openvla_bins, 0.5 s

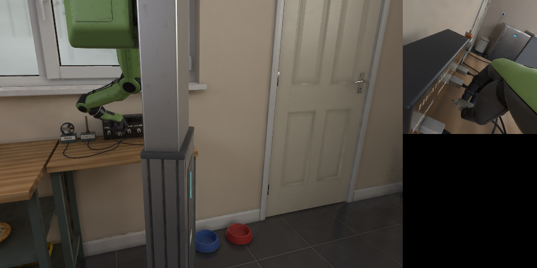R -417 -9 1358, 9 84 53, 94 -25 23, 10, tips 14 35 125, 24 60 126, 6 60 126, -10 43 56. Base. Camera 1195, 1 -96 -28

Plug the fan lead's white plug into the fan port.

122 124 141 125 131 128 0 128 128 128 128 128 128 128 128 128 128 128 128 128 128 128
